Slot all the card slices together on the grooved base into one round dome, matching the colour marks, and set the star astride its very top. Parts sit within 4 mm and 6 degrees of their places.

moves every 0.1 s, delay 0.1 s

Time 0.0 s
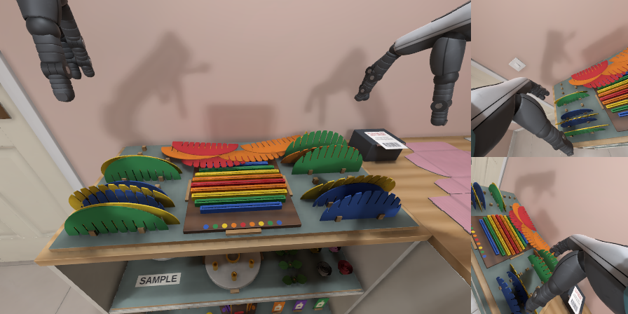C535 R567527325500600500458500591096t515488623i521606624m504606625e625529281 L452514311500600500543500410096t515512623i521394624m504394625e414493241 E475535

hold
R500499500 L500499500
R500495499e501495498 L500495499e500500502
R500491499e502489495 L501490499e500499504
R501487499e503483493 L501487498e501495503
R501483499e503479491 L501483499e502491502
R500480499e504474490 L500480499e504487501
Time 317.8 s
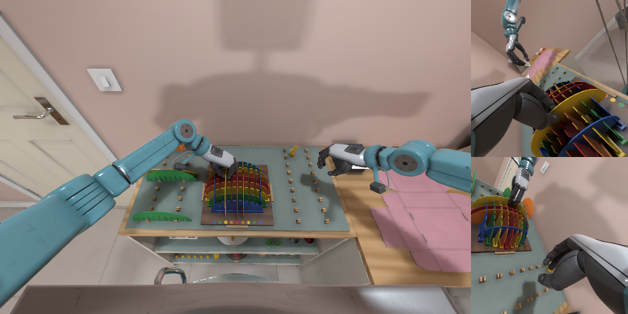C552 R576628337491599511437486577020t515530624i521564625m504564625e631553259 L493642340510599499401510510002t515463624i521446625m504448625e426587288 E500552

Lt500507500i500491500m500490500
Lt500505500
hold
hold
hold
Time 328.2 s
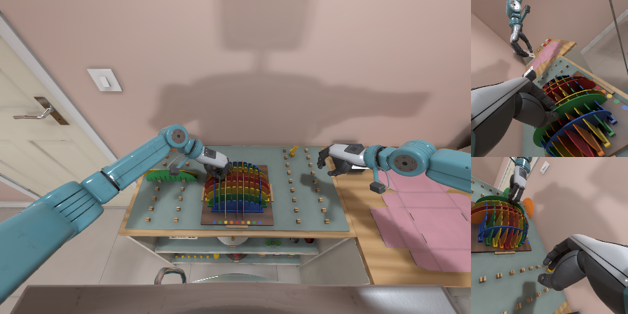C552 R576628337491599511437486577020t515530624i521564625m504564625e631553259 L487644340508600500400508497000t515460624i522448625m504446625e420588285 E500552

Lt500501500i500499500m500499500
Lt500502500i500498500m500498500
Lt500502500i500497500m500497500
Lt500503500i500497500m500497500
Lt500508500i500491500m500492500
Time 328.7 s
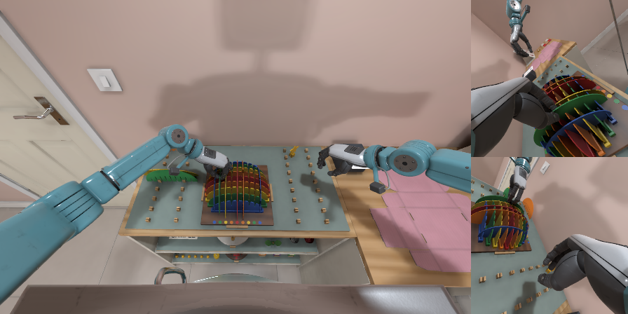C552 R576628337491599511437486577020t515530624i521564625m504564625e631553259 L487644340508600500400508497003t515462624i521445625m504444625e420588285 E500552

hold
Li500493500m500494500
hold
hold
Lt500501500
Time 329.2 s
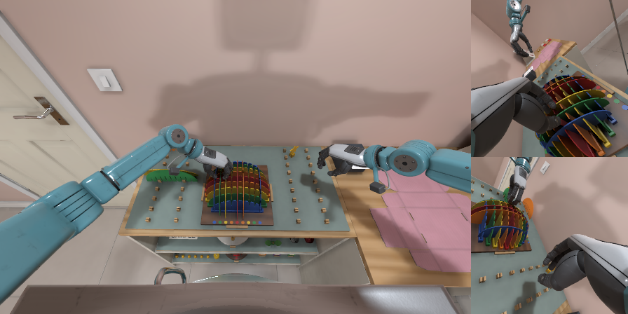C552 R576628337491599511437486577020t515530624i521564625m504564625e631553259 L487644341508600500400508497019t515470624i522436625m504436625e420588285 E500552

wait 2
L500499500
L500497500
L496491500500499500500
L490481500500497500500
L479477499500492500500
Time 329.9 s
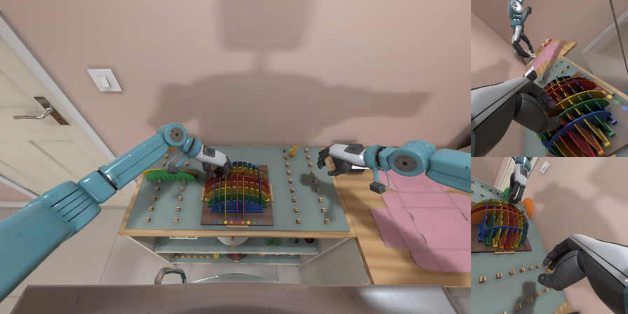C552 R576628337491599511437486577020t515530624i521564625m504564625e630553259 L486641340508600500400508496020t515470624i522436625m504436625e419588285 E500552

L466479498500486499500e462494484
L457483498500482498500e457493478
L454485497500481498500
L455487497501481499500
L455490498501481499500
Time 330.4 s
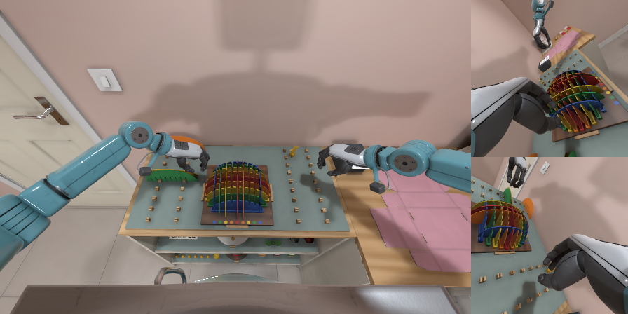C552 R576628337491599511437486577020t515530624i521564625m504564625e631553259 L467631340510599504406510468020t515471624i522436625m504436625e400584276 E500552

L455493498500481499500
L454496498500481499500
L455498498501481499500
L455499498501481499500
L460500498500483499500
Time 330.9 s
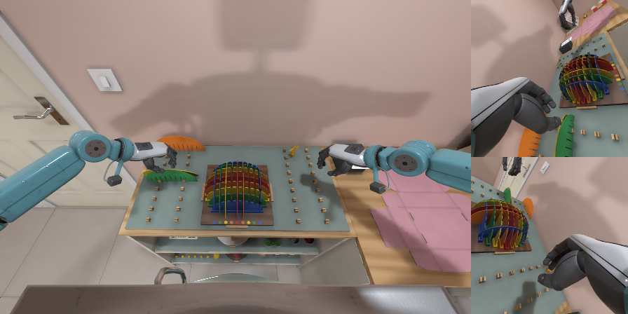C552 R576628337491599511437486577020t515530624i521564625m504564625e631553259 L442628339509599509423513437020t515471624i522436625m504436625e384579261 E500552

L468500498500486499500
L479500499500491499500
hold
hold
hold
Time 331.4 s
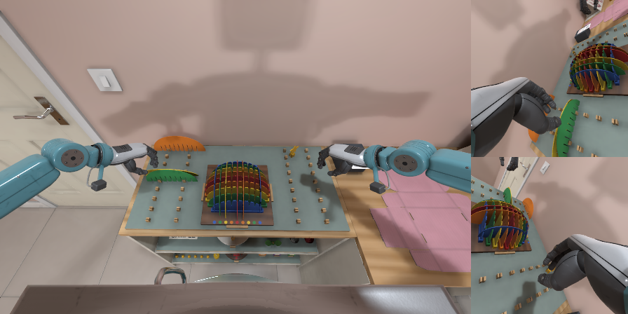C552 R576628337491599511438486577020t515530624i521564625m504564625e631553259 L431628338510599510435514425020t515471624i522436625m504436625e378574253 E500552

hold
R500499500e501499501 L500499500e498501500
Re502501500 Le497503500
Re502505498 Le496505500
Re503508497 Le496506500
Re503510497 Le495508501
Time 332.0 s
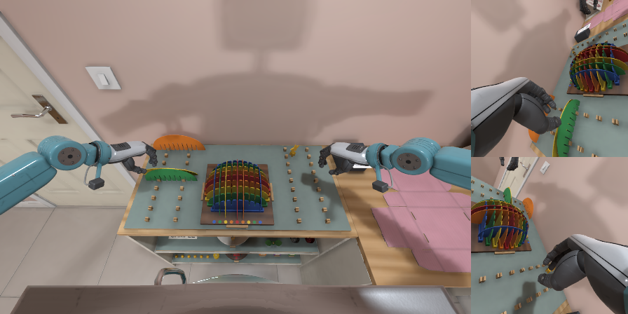C552 R576625336491599511437486577020t515530624i521564625m504564625e631551258 L431625338509599510435514425020t515471624i522436625m504436625e377572253 E500552

R500499500e504511496 Le495510501
Re504513496 Le495511501
Re503513496 Le495511501
Re503513497 Le495510501
Re503513497 Le495510502
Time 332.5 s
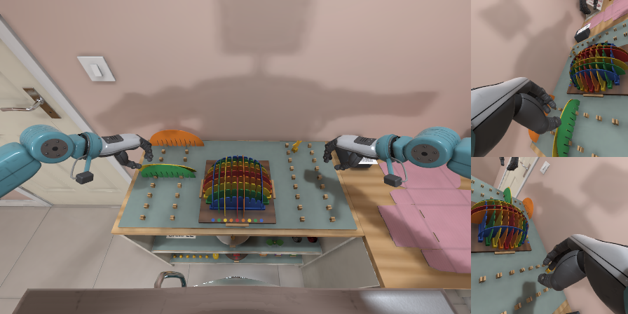C552 R576615334491599511438486577020t515530624i521564625m504564625e633548254 L431615336509599510435514425020t515471624i522436625m504436625e375568251 E500552

Re503514497 Le495511502
Re502514498 Le496511502
R500500500e502512498 L500500500e497509502
R500501500e501509499 Le498507501
Re501507500 L500501500e498505501
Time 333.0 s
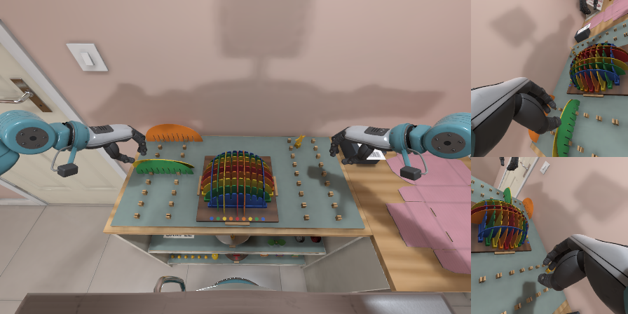C552 R576605332491599511437486577020t515530624i521564625m504564625e634544250 L431605333509599510435514425020t515471624i522436625m504436625e372563250 E500552

Le499503500
L500501500
hold
hold
hold
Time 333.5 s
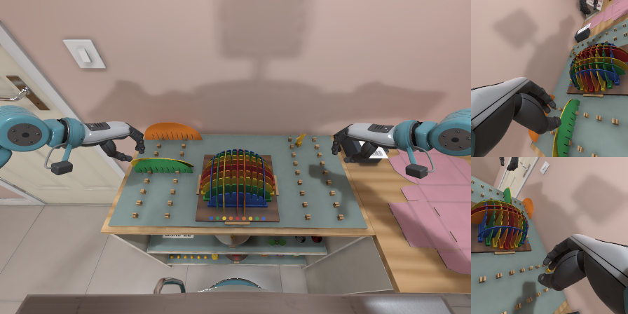C552 R576603331491599511438486577020t515530624i521564625m504564625e635544250 L430603333509599510435514425020t515471624i522436625m504436625e372562250 E500552

L492509507500497501500t500501500i500499500m500499500
L484517513499494501500t500503500i500497500m500497500
L477524519499491501500
L472528523498490502500
L470530525498489502500
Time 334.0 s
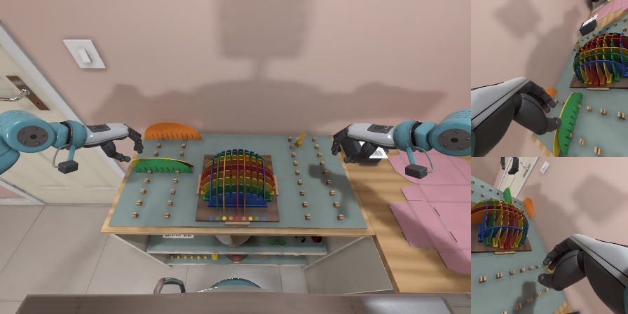C552 R576603331491599511438486577020t515530624i521564625m504564625e635544250 L425609338508599510441512420024t515473624i522434625m504434625e373565251 E500552

L470530525498489502500
L470530524499489502500
L471530524499489502500
L473531523499490502500
L477531520499491502500
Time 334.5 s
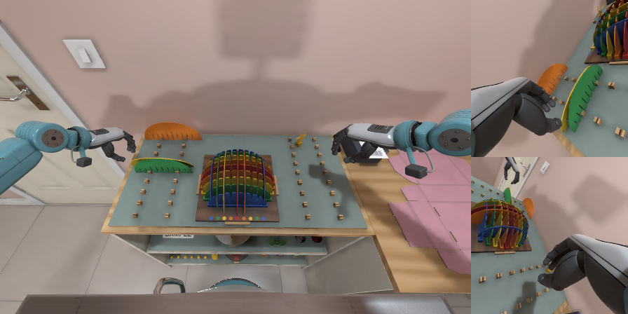C552 R576603331491599511437486577020t515530624i521564625m504564625e635544250 L409625351503600507458508410026t515473624i522433625m504433625e379573257 E500552

L484529513499494502500
L493524507500497501500
L498514503
hold
hold
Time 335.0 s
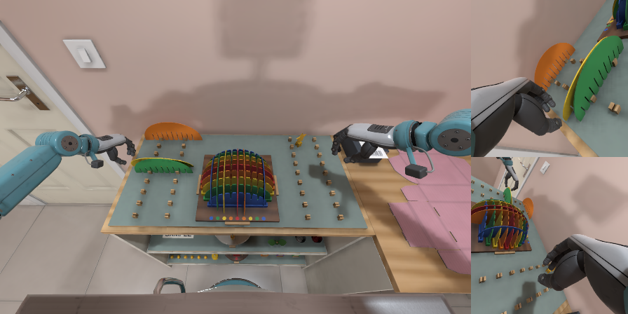C552 R576603331491599511438486577020t515530624i521564625m504564625e635544250 L402638357501600506466506406026t515473624i522433625m504433625e385579262 E500552

hold
L500507500
L500513500
L502514500
L504511501
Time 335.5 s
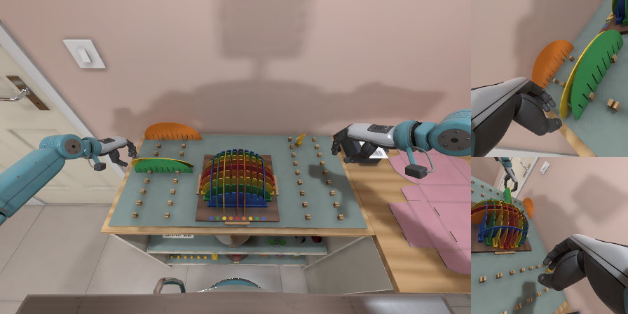C552 R576603331491599511438486577020t515530624i521564625m504564625e635544250 L402642357501600506466506406026t515473624i522433625m504433625e386580262 E500552

L506508501
L508504501
L508503501499500501500
L508503501
L506502503497500500500
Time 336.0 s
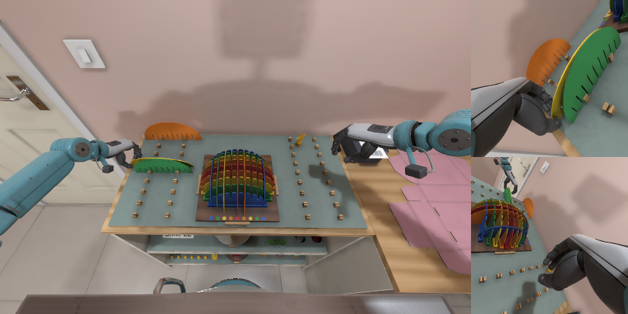C552 R576603331491599511437486577020t515530624i521564625m504564625e635544250 L405645357500600505466505406026t515473624i522433625m504433625e388582263 E500552

L504501504494500499500
L503499504492500500500
L504497503492499501500
L506492502493496501500
L508487501494494500500
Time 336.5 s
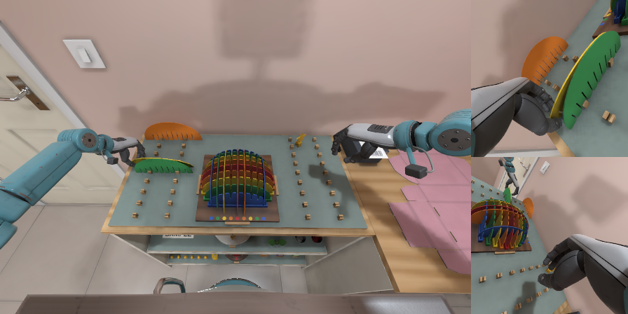C552 R576603331491599511438486577020t515530624i521564625m504564625e635544249 L408645359500600494467494406026t515473624i522433625m504433625e392581269 E500552

L511484501496493500500
L513484502498493501500
L514485502499493501500
L516487502500494501500
L517488502501494501500
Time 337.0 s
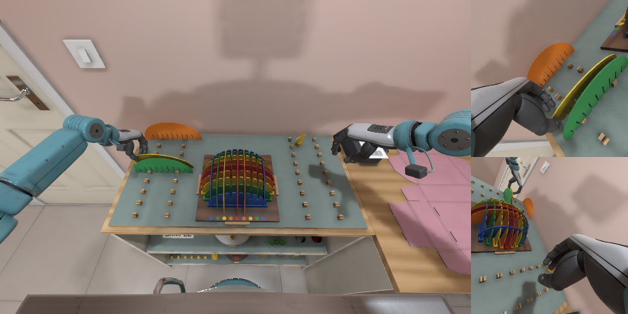C552 R576603331491599511437486577020t515530624i521564625m504564625e635544250 L414637359500599488480489403026t515474624i522433625m504433625e392579271 E500552

L518489502501494501500
L519491502502494501500
L520493501502494500500
L520495501503494500500
L519496501503494501500
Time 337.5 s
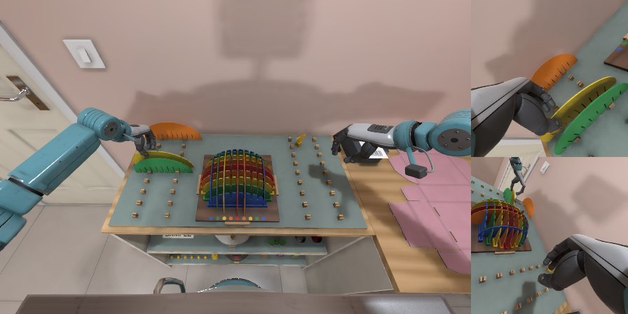C552 R576603331491599511437486577020t515530624i521564625m504564625e635544250 L424632360500600492491492401026t515473624i522433625m504433625e394580272 E500552

L519498500503495500500
L517499499503495500500
L510499499
L504500500501499500500
hold
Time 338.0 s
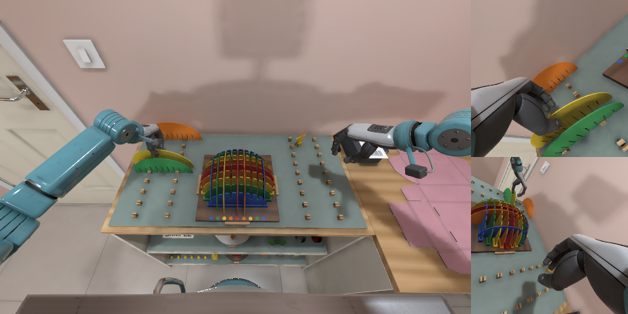C552 R576603331491599511437486577020t515530624i521564625m504564625e634544250 L432631360500600496499496400026t515473624i522433625m504433625e397584273 E500552

hold
hold
hold
hold
hold
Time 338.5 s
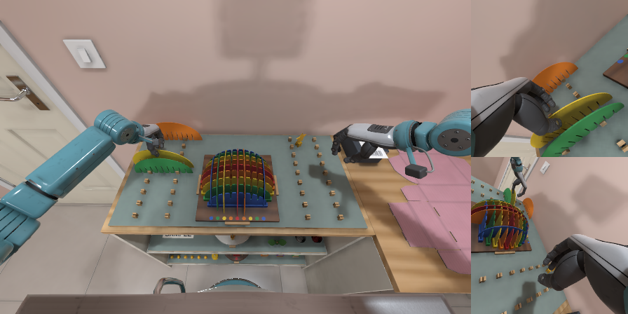C552 R576603331491599511437486577020t515530624i521564625m504564625e635544250 L432631360500600497499497400026t515473624i522433625m504433625e398584273 E500552

Lt500497500i500503500m500503500
Lt500495500i500505500m500505500
Li500505500
Lt500496500i500506500m500505500
Lt500496500i500506500m500505500
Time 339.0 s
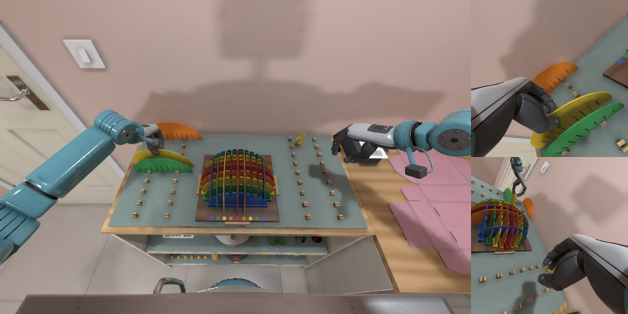C552 R576603331491599511438486577020t515530624i521564625m504564625e635544250 L432631360500600497499497400017t515469624i522438626m504437625e398584273 E500552

Li500506500m500505500
Lt500496500i500506500m500505500
Lt500496500i500506500m500505500
Lt500496500i499506500m500505500
Lt500496500m500505500
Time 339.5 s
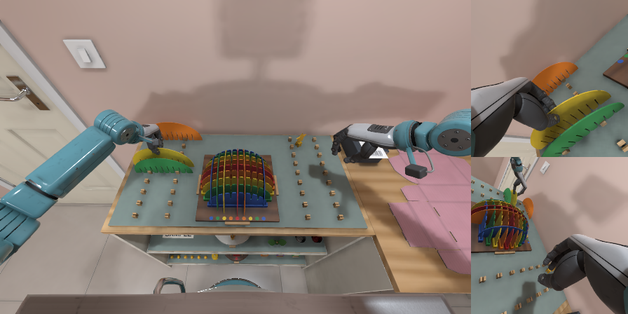C552 R576603331491599511438486577020t515530624i521564625m504564625e635544250 L432631360500600497499497400004t516464624i522446626m504445626e398584273 E500552

Lt500496500m500504500
L500499500t500499500i500504499m500501500
L500498500t500495498i500506498m500501499
L500497500t501491497i500508497m501502498e497497502
L500497500t501489496i499508497m501503498
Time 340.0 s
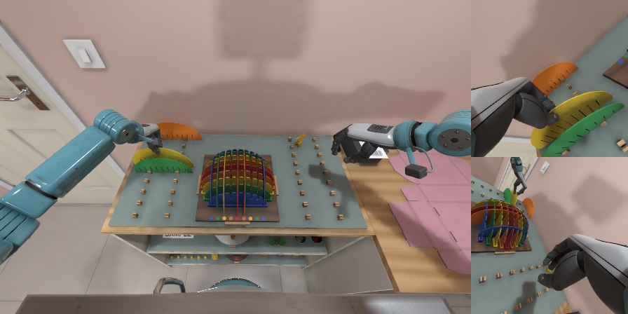C552 R576603331491599511437486577020t515530624i521564625m504564625e635544250 L432630360500600497499497400000t515463625i521450626m504448626e398584273 E500552

L500498500
L500498500t501489496m500504498
L500498500i499508497
hold
hold
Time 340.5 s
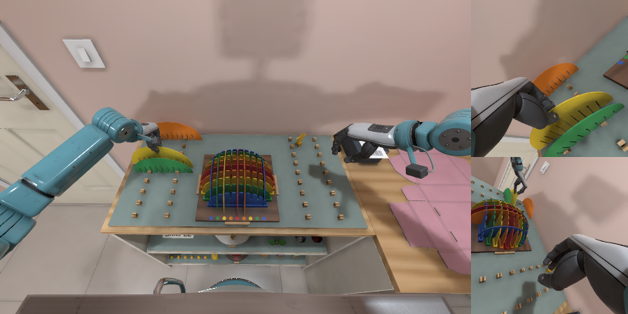C552 R576603331491599511438486577020t515530624i521564625m504564625e635544249 L432629360500600497499497400000t515461624i521450626m504448625e397582273 E500552

hold
L500496495502501500500
L500491490503501500500
L499485491
L500481496
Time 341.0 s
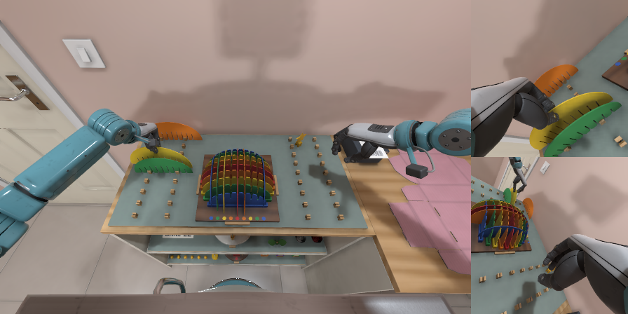C552 R576603331491599511437486577020t515530624i521564625m504564625e635544249 L432626358500600499498499400000t515462624i521450626m504448625e395582271 E500552

L500481500
L500484501
L500491500
hold
hold
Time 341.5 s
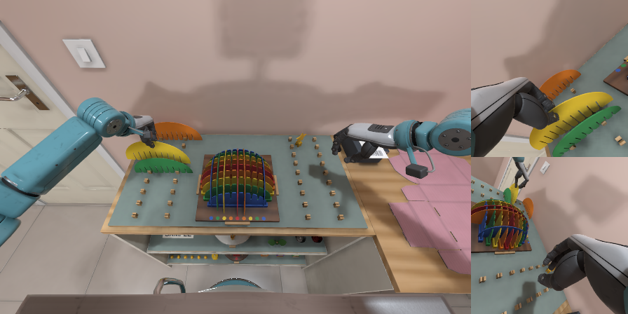C552 R576603331491599511438486577020t515530624i521564625m504564625e635544249 L432619357500600499498499400000t515462624i521450626m504448625e393580272 E500552

hold
L509493502500505500500
L520486503501510500500
L528480504501514499500
L532477505500517499500
L534476505500518499500
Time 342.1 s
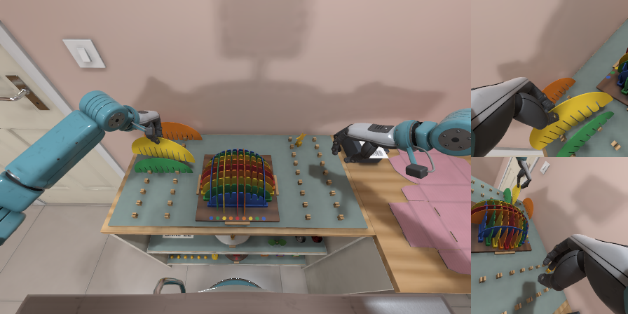C552 R576603331491599511438486577020t515530624i521564625m504564625e635544249 L439614359500600500486500401000t515462624i521450626m504448625e395579275 E500552

L535476505501518498500
L535477505501518498500
L535478504501518499500
L535480501501518499500
L534482499500518498500
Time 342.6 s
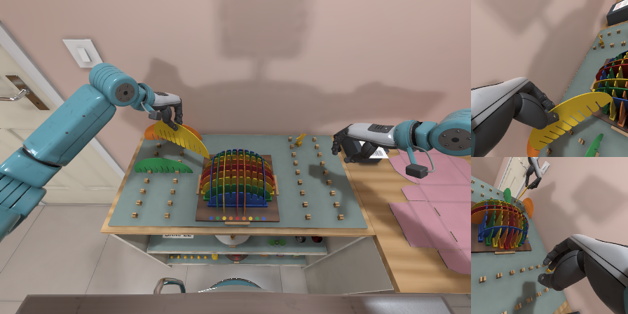C552 R576603331491599511438486577020t515530624i521564625m504564625e635544249 L457601361502600501454502411000t515462624i521450626m504448625e402574285 E500552

L534485496500518498500
L535488494501518499500
L535491491501518499500
L534493489501518498500
L534496486501519498500
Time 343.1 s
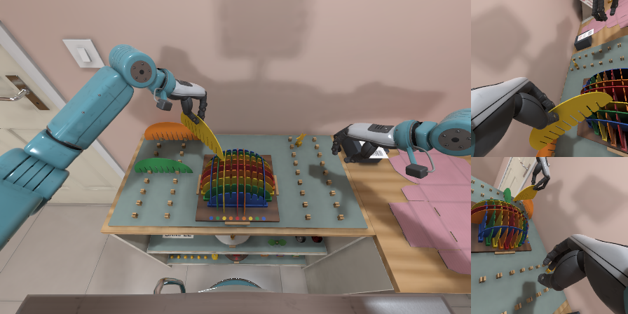C552 R576603331491599511438486577020t515530624i521564625m504564625e635544249 L476594359505600501427504432000t515461624i521450626m504448625e411571292 E500552

L534499484500518499500
L534502481500518499500
L534504479501518499500
L534505477501518498500
L535506476500518498500
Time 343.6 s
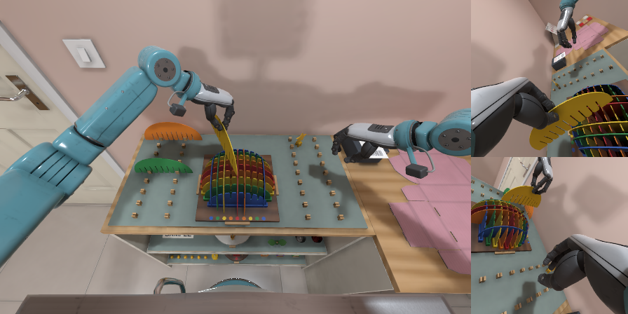C552 R576603331491599511437486577020t515530624i521564625m504564625e635544249 L494594349507600500409507460000t515461624i521450626m504448625e420572295 E500552

L534507477500518499500
L533506478501517499500
L527505481501515499500
L520504486500511499500
L511502493
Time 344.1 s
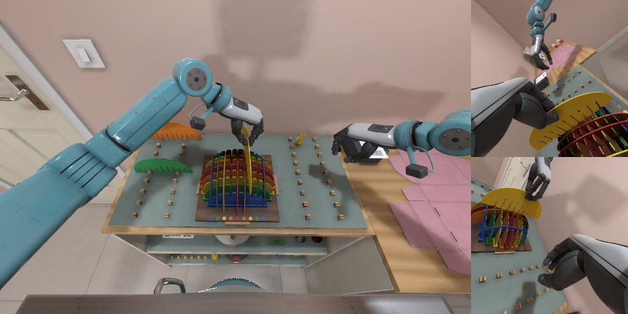C552 R576603331491599511438486577020t515530624i521564625m504564625e635544249 L511597337509600499401509490000t515461624i521450626m504448625e430574297 E500552

L503500498500502500500
L500500499
hold
L500501500
L500507500500500499500t502489497m500503499
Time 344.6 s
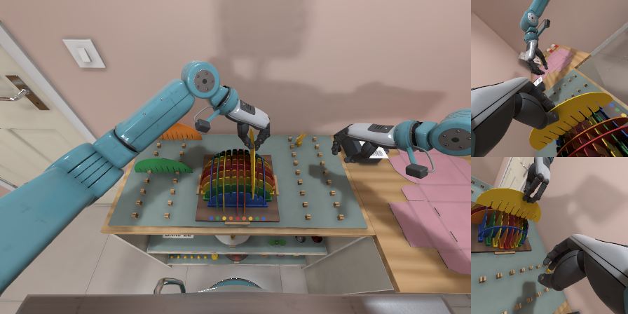C552 R576603331491599511437486577020t515530624i521564625m504564625e635544249 L514597335509600498401509496000t515461624i521450626m504448625e433574297 E500552

L499514499499500499500
L499518499e496506496
L500518500
L500519500
L500519500
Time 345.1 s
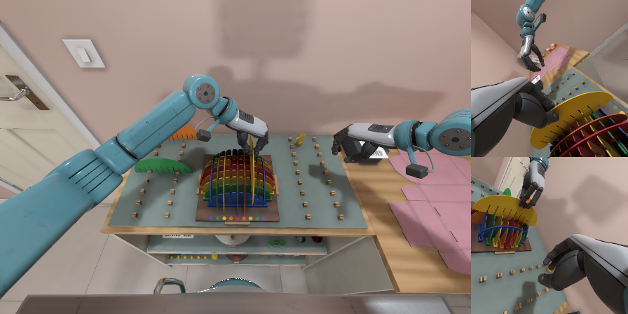C552 R576603331491599511438486577020t515530624i521564625m504564625e635544249 L514605335510599497401510496000t515461624i521449626m504448625e432577295 E500552

L500518500
L500518500
L500518500
L500515500
L500509500
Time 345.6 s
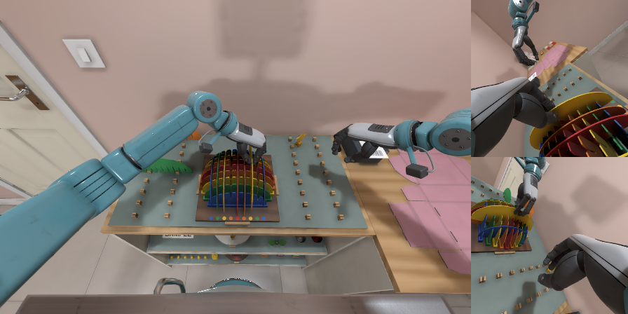C552 R576603331491599511438486577020t515530624i521564625m504564625e635544249 L514615335510599497401510496000t515461624i521449626m504448625e432581293 E500552

hold
hold
hold
Lt501495498i500504498m500502499
L500500500t499500500i500501500m500501500
Lt500501500i500499500m500499500
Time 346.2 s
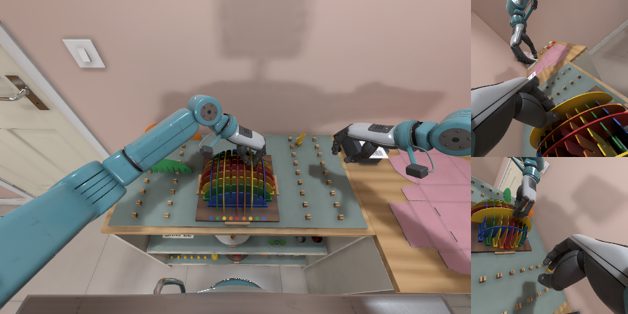C552 R576603331491599511438486577020t515530624i521564625m504564625e635544249 L514616335510599497401510496000t515462624i521449626m504448625e432582292 E500552

Lt500501500i500498500m500498500
Lt500502500i500498500m500497500
Lt500503500i500497500m500497500
Lt500508500i499489500m500491500
Lt500507500i500489500
